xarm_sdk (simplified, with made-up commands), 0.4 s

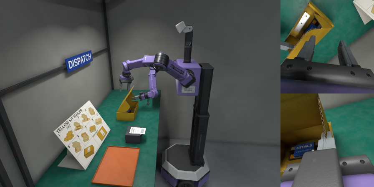R 543 -32 119, 96 -3 -26, -4 -100 -3, 2. L 573 196 299, 19 0 -98, 83 53 16, 56. Base. Camera 241 1463 797, 14 -91 -38, -99 -14 -3
right.set_servo_cartesian([543.0, -32.4, 119.4, -173.6, -74.8, -8.6])
right.set_gripper_position(19)
left.set_servo_cartesian([572.9, 195.7, 299.2, 170.5, 5.9, 121.7])
left.set_gripper_position(509)
base.move(0.0, 0.0, 0.0)

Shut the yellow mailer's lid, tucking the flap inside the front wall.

right.set_servo_cartesian([543.5, -32.5, 118.9, -173.6, -74.8, -8.6])
right.set_gripper_position(0)
left.set_servo_cartesian([581.2, 126.9, 297.4, 170.0, 2.7, 103.1])
